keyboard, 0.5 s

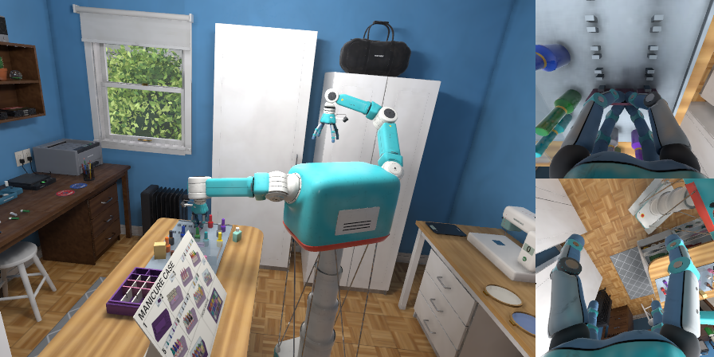R 330 300 1601, 0 100 0, -93 0 -36, 126, tips 0 -73 123, 72 0 123, 0 72 123, -72 0 123. L -293 776 1431, 0 100 -1, -66 1 75, 5, tips 0 9 123, 9 0 123, 0 -9 122, -9 0 122. Base. Camera 824, 3 33 95, 100 -8 0

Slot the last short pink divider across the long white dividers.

L> a1 r39 s3 q2 x5 thumb 0 -1 -1 index -1 0 -1 middle 0 1 -1 ring 1 0 -1
